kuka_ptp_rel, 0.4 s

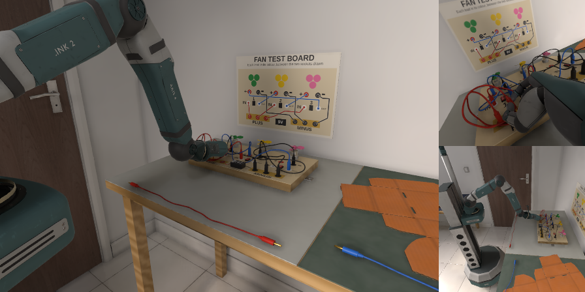R joints 12 56 105 -47 70, 724 -106 47, 76 41 -50, 49 -87 1, 0, tips 18 35 106, 18 56 109, 7 45 63. Torso joints 597. Base. Camera -124 -415 364, 90 30 -31, 31 -95 -3

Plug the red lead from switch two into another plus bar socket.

PTP_REL {A1 0.33, A2 -0.05, A3 1.14, A4 -1.96, A5 -1.05}
GRIP(0.0)
SET_thumb({thumb_x 0.6, thumb_y 5.7, thumb_z -3.7})
SET_index({index_x 1.6, index_y -5.9, index_z -4.4})
